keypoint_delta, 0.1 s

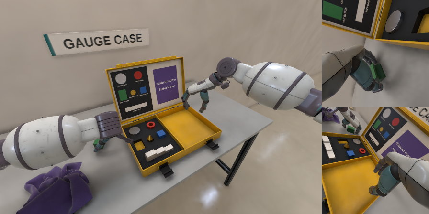R 176 415 593, 1 100 0, -90 1 43, 55, tips 22 20 153, 30 96 154, 6 96 154. L -298 517 459, -56 82 -5, 9 -1 -100, 78, tips 21 -9 153, 33 -107 155, 9 -107 155. Base. Head 0 35. Camera 547, 0 57 82, 100 0 0

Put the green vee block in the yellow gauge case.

R500500500504499498496499502t500500500i500500500m500500500 L500500500499500504500500495t500498500i500501500m500502500 B500500500
